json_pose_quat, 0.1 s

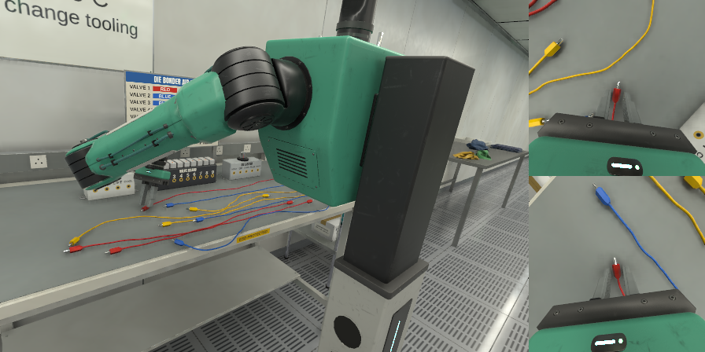R 662 -496 23, -14 -24 -96, -86 51 0, 22. L 609 232 26, -18 29 -94, 85 53 0, 22. Base. Camera -343 573 457, 70 -65 -29, -65 -75 11
{"right": {"position": [0.662, -0.496, 0.023], "rotation": [0.123, 0.492, -0.859, 0.069], "gripper": 0.022}, "left": {"position": [0.609, 0.232, 0.026], "rotation": [0.152, -0.476, -0.862, -0.085], "gripper": 0.022}, "base": [0.000, 0.000, 0.000]}

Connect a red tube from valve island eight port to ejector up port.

{"right": {"position": [0.661, -0.495, 0.016], "rotation": [0.118, 0.493, -0.860, 0.066]}, "left": {"position": [0.609, 0.233, 0.016], "rotation": [0.151, -0.477, -0.862, -0.085]}}
